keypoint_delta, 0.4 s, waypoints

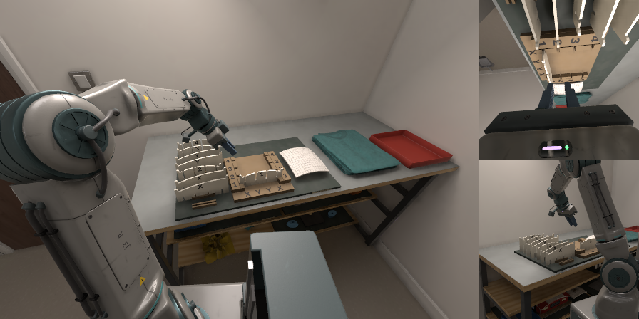R -28 398 545, 57 81 14, -24 0 97, 22. Base. Head -93 39. Camera 591, 0 63 77, 100 0 0

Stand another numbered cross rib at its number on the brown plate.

R395512514507495501507495501 B500500500
